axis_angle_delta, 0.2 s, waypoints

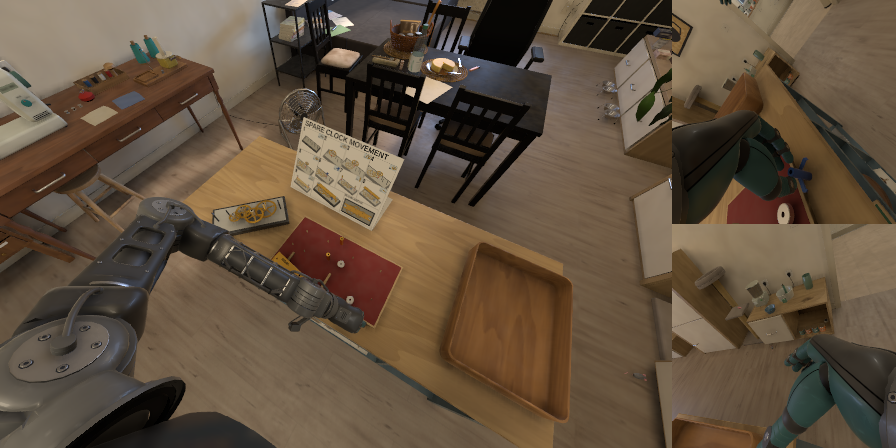R 254 -553 293, 78 25 -57, 9 -95 -29, 96, tips 15 -12 123, 21 106 124, 4 106 125, -13 107 122. L 331 72 54, 30 2 -95, -9 100 -1, 16, tips 15 -32 125, 24 -63 125, 6 -62 126, -10 -40 66. Base. Head 36 59. Camera 215 40 788, 42 31 -85, 59 -81 0

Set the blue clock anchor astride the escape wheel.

left position: 0.0 0.0 -1.0; gripper: 0.7; thumb: 0.0 -0.5 0.0; index: 0.0 0.4 0.0; middle: 0.0 0.6 0.0; ring: 0.0 0.0 0.0
head: -0.1 0.0
